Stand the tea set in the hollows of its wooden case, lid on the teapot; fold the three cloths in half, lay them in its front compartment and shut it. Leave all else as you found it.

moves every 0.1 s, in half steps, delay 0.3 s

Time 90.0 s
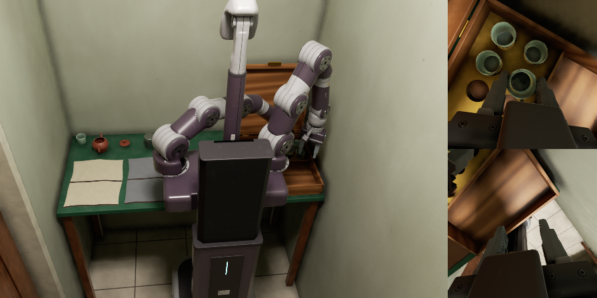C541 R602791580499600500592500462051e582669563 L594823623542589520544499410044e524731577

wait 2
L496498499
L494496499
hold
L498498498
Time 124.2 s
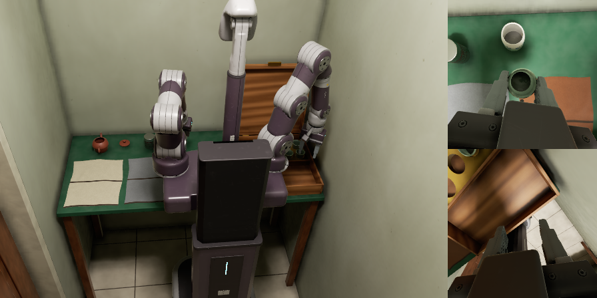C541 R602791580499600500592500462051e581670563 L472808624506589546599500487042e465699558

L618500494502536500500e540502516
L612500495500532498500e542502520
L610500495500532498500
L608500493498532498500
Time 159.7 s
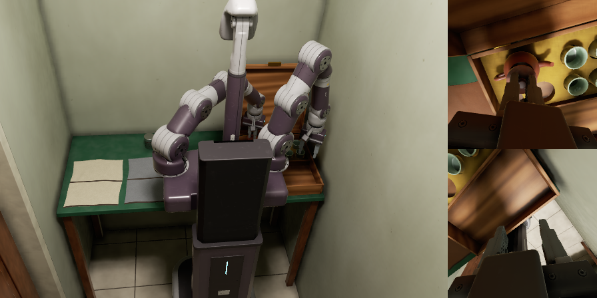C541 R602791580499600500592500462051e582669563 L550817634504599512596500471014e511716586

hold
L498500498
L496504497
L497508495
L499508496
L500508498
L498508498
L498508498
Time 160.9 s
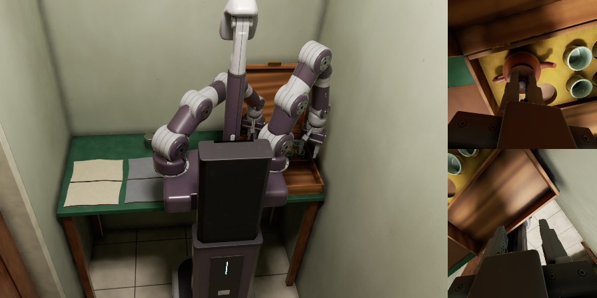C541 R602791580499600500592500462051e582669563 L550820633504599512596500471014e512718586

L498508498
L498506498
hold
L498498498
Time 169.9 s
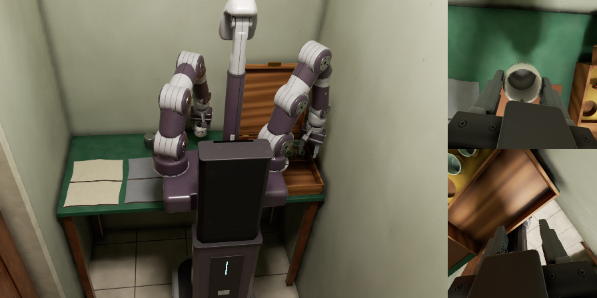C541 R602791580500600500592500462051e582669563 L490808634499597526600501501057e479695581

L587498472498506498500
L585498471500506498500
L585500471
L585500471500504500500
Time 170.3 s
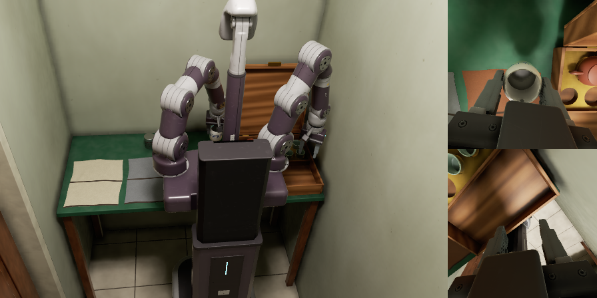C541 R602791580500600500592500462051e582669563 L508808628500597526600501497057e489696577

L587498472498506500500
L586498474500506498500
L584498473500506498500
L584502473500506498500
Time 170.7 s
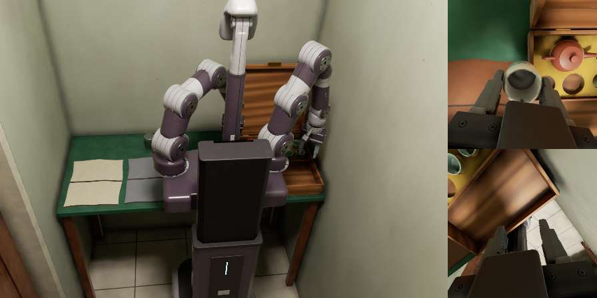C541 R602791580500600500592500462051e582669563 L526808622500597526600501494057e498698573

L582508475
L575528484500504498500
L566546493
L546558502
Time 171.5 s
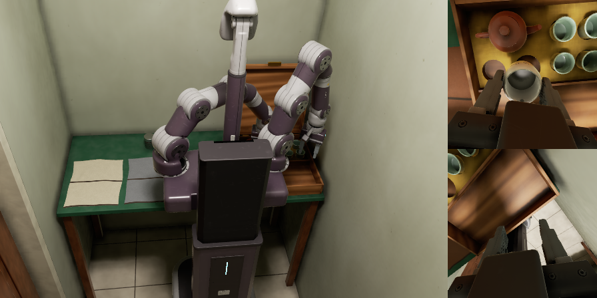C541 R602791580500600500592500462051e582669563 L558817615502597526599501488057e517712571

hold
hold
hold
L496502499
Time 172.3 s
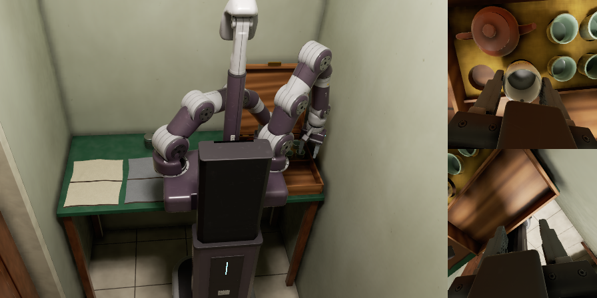C541 R602791580499600500592500462051e582669563 L560824616503597526599500488057e519718572

L498508500
L498508500
L498510498
L498510498
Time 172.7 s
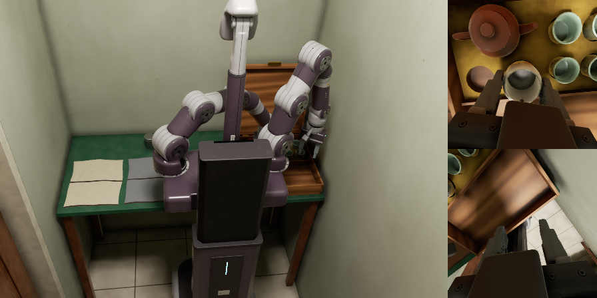C541 R602791580499600500592500462051e582669563 L560827616503597526599501488057e520720573

L498510498
L498508500
L498508500
L500508500
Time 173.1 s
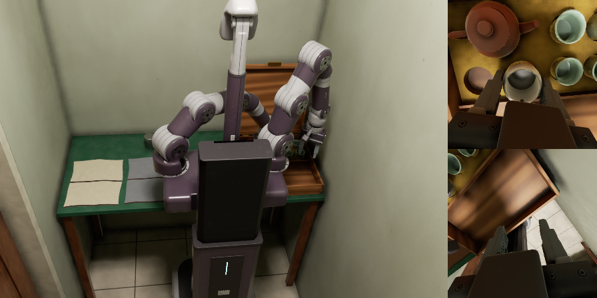C541 R602791580499600500592500462051e582669563 L560829616503597526599500488057e520722573

L500508498
L498506498
L498498498
hold
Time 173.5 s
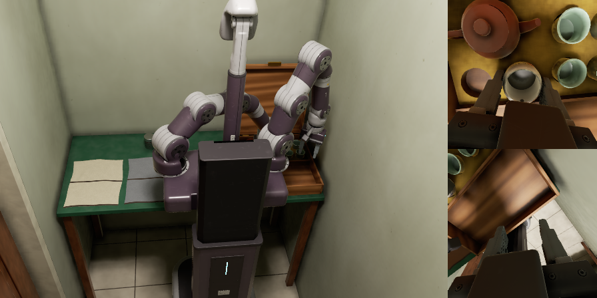C541 R602791580499600500592500462051e582669563 L560831616502597526599501488057e520724573

hold
hold
hold
hold
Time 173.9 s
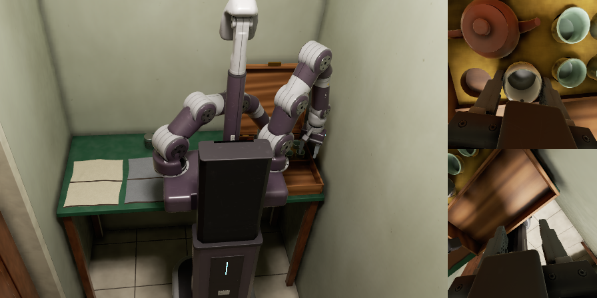C541 R602791580499600500592501462051e582669563 L560831616503597526599500488057e520724573

L498498500500500500510
L498498500500500500507
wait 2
L498494498
L498484498
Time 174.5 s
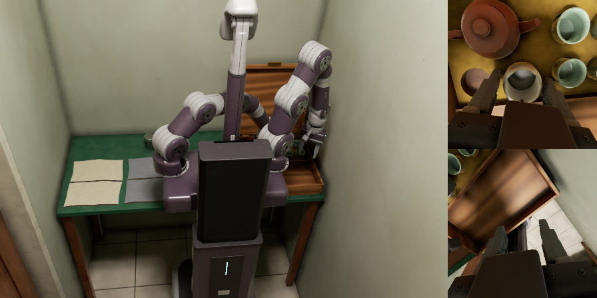C541 R602791580499600500592500462051e582669563 L560831616503597526599500488067e520724573

L498468498
L498444500
L482434499
L453436502500498500500
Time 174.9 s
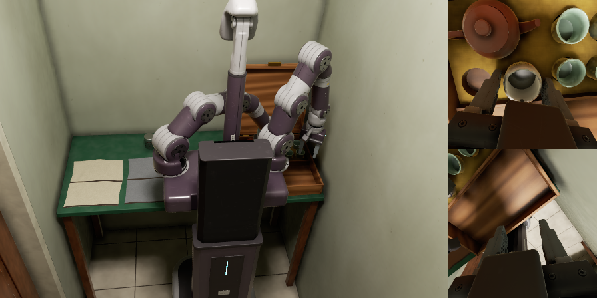C541 R602791580499600500592501462051e582669563 L560830616503597526599500488064e520723573

L427452504500496502500
L408472507498494502500
L400488508498494502500
L398494508500494500500
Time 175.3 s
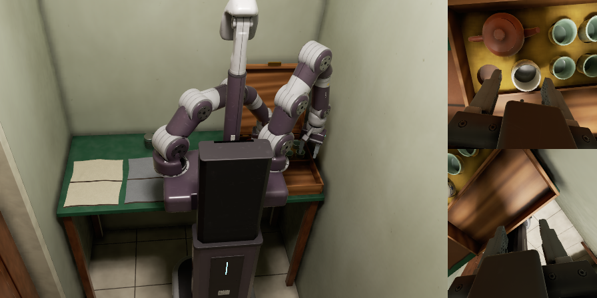C541 R602791580499600500592501462051e582669563 L556818617503596526599500488064e516712572

L396494506500494500500
L396494506500494502500
L396494506500492502503
L396494506500492502500
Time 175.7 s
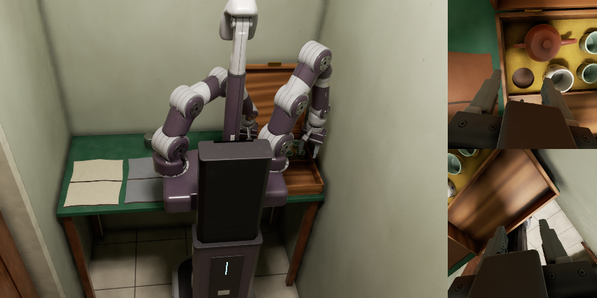C541 R602791580499600500592501462051e582669563 L537814619502597526600500492064e505704573

L396492506500494500500
L398492508500494500500
L396494508500494502500
L396494508500494502500
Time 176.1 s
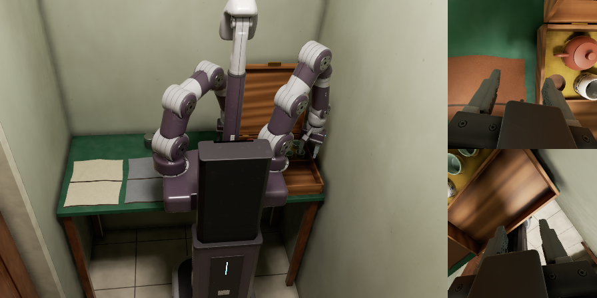C541 R602791580499600500592501462051e582669563 L516813620501597525600500497067e493699574

L396494508500492502500
L398492508502492502500
L398492508502494502500
L396496510500494502500
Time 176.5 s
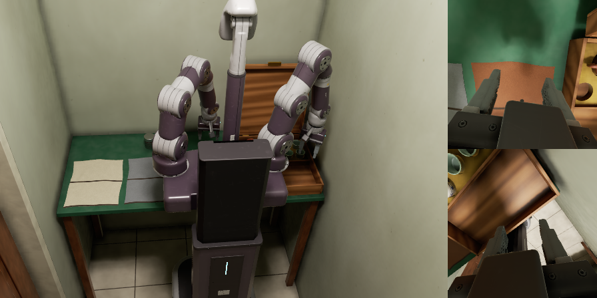C541 R602791580499600500592501462051e582670563 L495811622500597525600500500067e482695576

L395500512500492502500
L397502514500492500500
L397506516500490500500
L397510518500490502500
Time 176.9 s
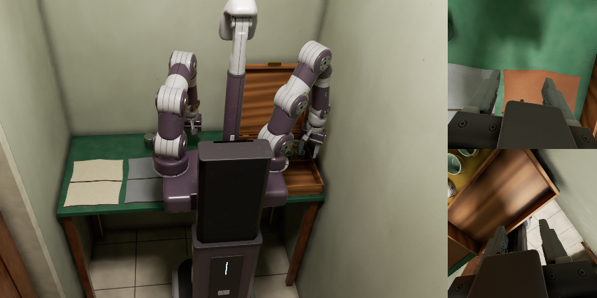C541 R602791580499600500592501462051e582670563 L477810624499597526600500504067e470692579

L402510519500490502500
L417508517500490500500
L429510514500492500500
L438510513500494500500
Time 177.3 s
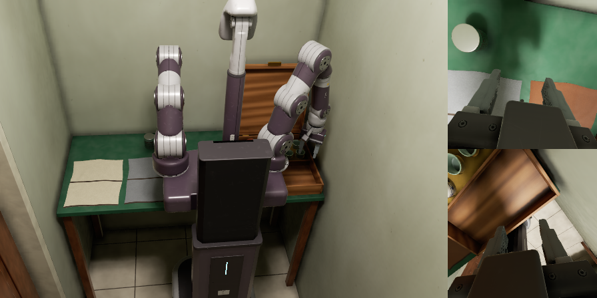C541 R602791580499600500592501462051e582670563 L454812627498597525599500511067e457691587

L448508511500494500500
L454506508498494500500
Re500500500 L458504508e474512500
L462502509498496500500
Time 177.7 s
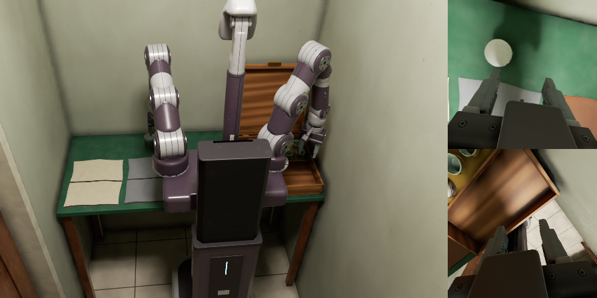C541 R602791580499600500592500462051e582670563 L439815630496597525599500517067e447694592

L463500503498496500500
L467492504
L486500500498498500500
hold
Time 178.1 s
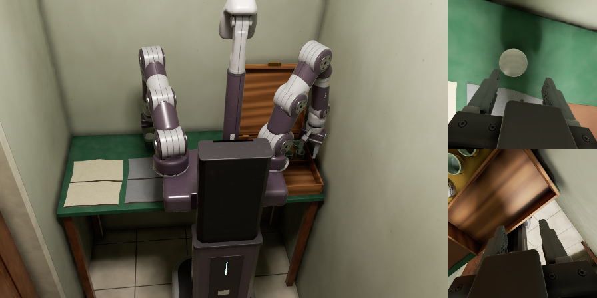C541 R602791580499600500592500462051e582670563 L432818632495597525598500520067e442697593

hold
hold
L500498498
hold
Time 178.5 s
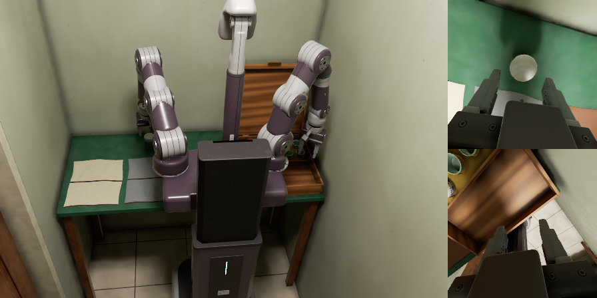C541 R602791580500600500592500462051e582670563 L427817633495597525598500521067e440697592

L500502502500502500500
L499508506500504500500
L499516510500508500500
L498524514502510502500
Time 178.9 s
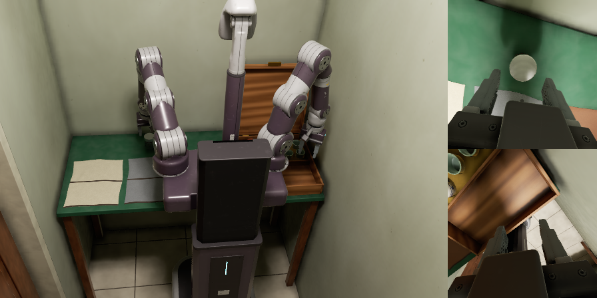C541 R602791580500600500592500462051e582670563 L427817633495597525598500521067e440697592

L498532514502510502500
L498536512502506500500
L497536506
L498530502
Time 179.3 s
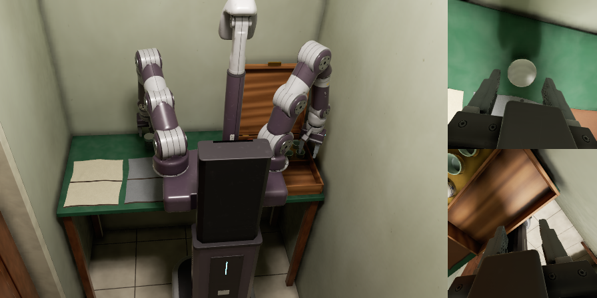C541 R602791580500600500592500462051e582670563 L427821635496597525599500516067e439701595

L498520500504500501500
L500512500
Re498500500 Le499504504
hold
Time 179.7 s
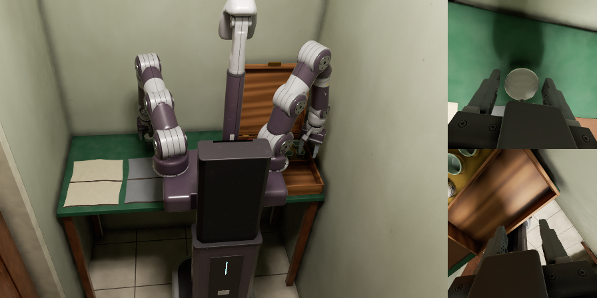C541 R602791580500600500592500462051e582669563 L427829637496597524599500514067e438708598

hold
hold
L500498498500500500497
hold
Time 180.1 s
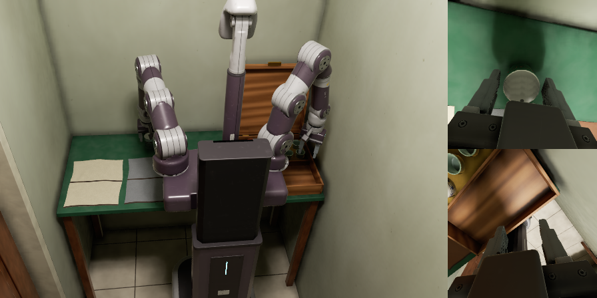C541 R602791580500600500592500462051e582670563 L427830637496597525599500514067e437709599

L500498498500500500497
hold
L498498498500500500497
hold
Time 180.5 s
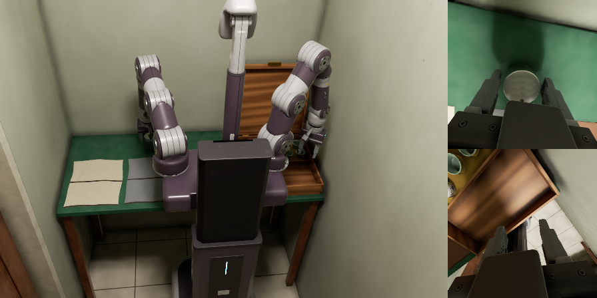C541 R602791580500600500592500462051e582670563 L427830637496597525599500514064e437709599

L500500498500500500497
hold
L500498498500500500497
hold
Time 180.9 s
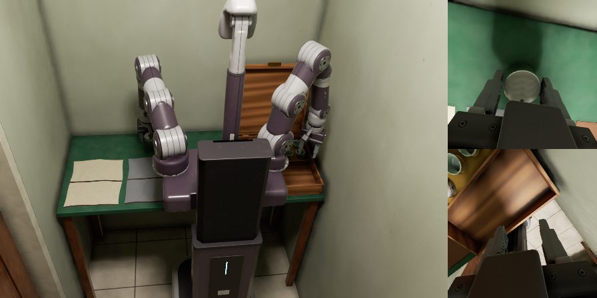C541 R602791580500600500592500462051e582670563 L427830637496597525599500514058e437709599

L500498498500500500497
hold
L500498498500500500497
hold
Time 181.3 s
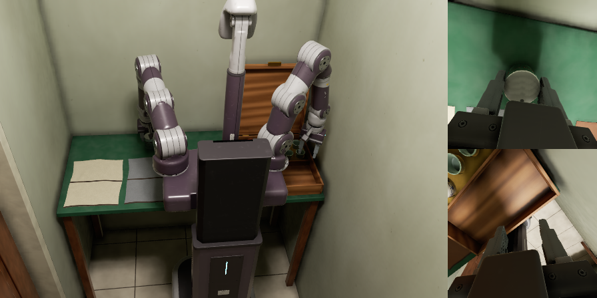C541 R602791580500600500592500462051e582670563 L427830637496597525599500514052e437709599

L500500498502500500497
hold
hold
L500500498500500500500
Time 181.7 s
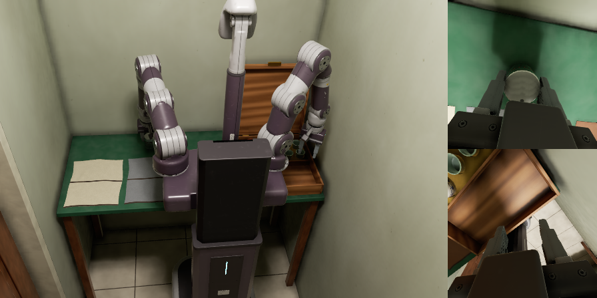C541 R602791580500600500592500462051e582670563 L427830637496597525599500514050e438709599

hold
hold
L501490496
L503478492
L505460491
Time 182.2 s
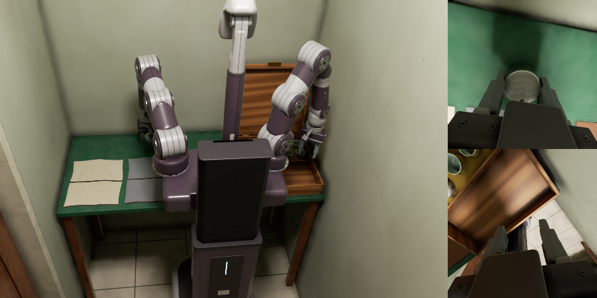C541 R602791580500600500592500462051e582670563 L427830637496597526599500514050e437709599

L510446485
L510438483
L511438481
Re502500502 L515438482496502499500e518450470
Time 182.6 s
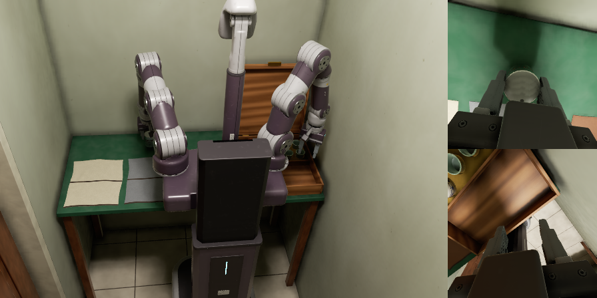C541 R602791580500600500592500462051e582670563 L428825636496596526599500514050e438705597

L530444484496508499500e527456465
L552444475496516499500
L570448475500526500500
L584482477500532500500
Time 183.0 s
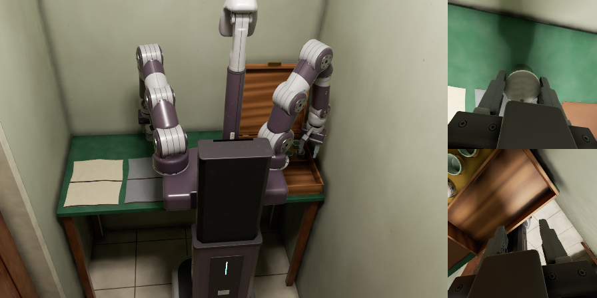C541 R602791580499600500592500462051e583669564 L430815634496596526599500513050e441695593

L589500482500532500500
Re502500500 L591502482500534498500e547498492
L591502482502534498500
L590502478502534498500
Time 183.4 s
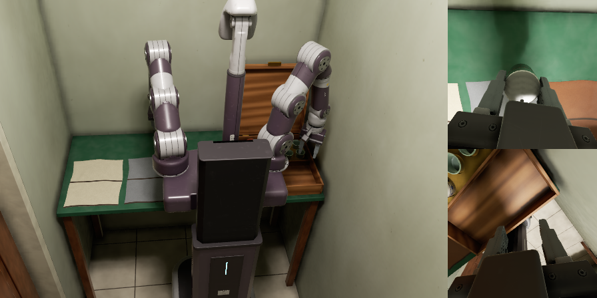C541 R602791580500600500592500462051e581670563 L445807629501597526600501494050e449687587

L590498480500534498500
L590500480500534498500
L589502482500532500500
L589502482500532500500
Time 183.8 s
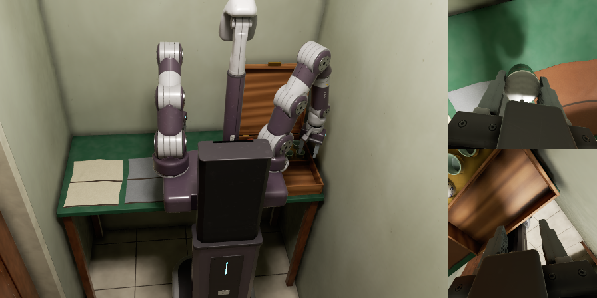C541 R602791580500600500592500462051e581670563 L464807626507597525596501471050e460687585

L590500480500534498500
L588500480500534498500
L587500482500534498500
L587500482500532498500
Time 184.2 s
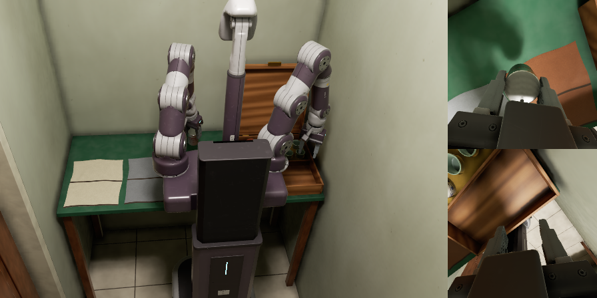C541 R602791580500600500592500462051e581670563 L483808622512597522586501449050e470687584

L588500480500532498500
L590500480500534498500
L589500482500534498500
L587500482500534498500
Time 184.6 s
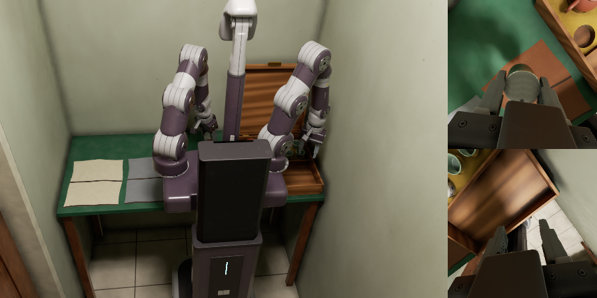C541 R602791580500600500592500462051e581670563 L501809618517597519572501430050e481688583

L587500482498532500500
L587500482500532500500
L583510485500530500500
L578520493500526498500
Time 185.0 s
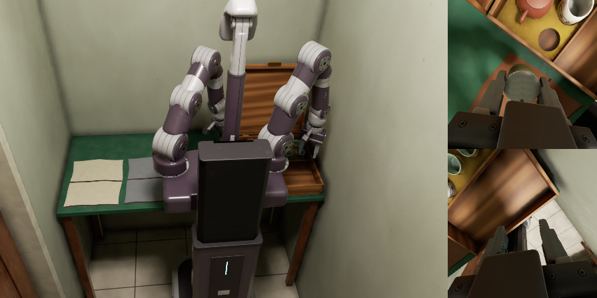C541 R602791580500600500592500462051e581670563 L520809614521597514553501415050e492689582

L562534503500516498500
L545542510500508498500
L527536512
L515522508
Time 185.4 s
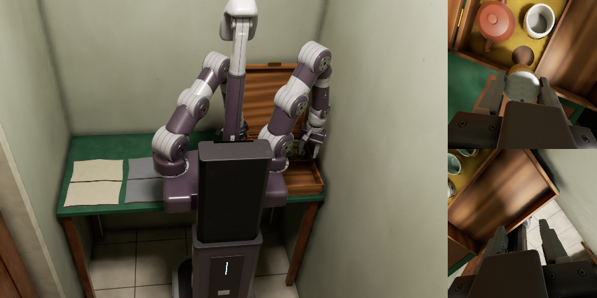C541 R602791580500600500592500462051e581670563 L537813612523597509535501406050e502694581

L508508503
hold
hold
hold
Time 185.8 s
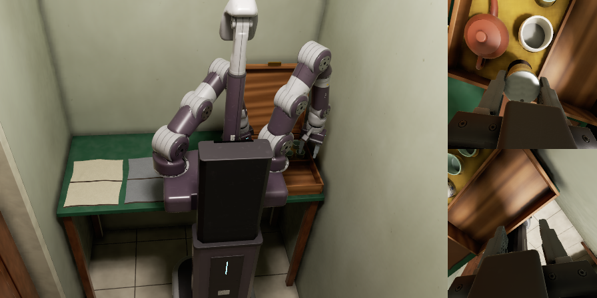C541 R602791580499600500592500462051e581670563 L543820614524597509533500406050e507702584

L498500500
L498504500
L498508502
L498508502
L498508500
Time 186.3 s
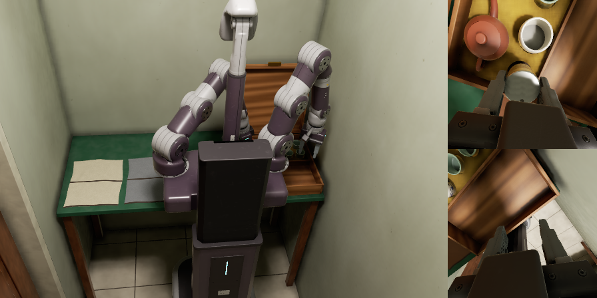C541 R602791580499600500592500462051e581670563 L543820614524597509533500406050e508702584

L498508500
L498508498
L498508498
L498508498
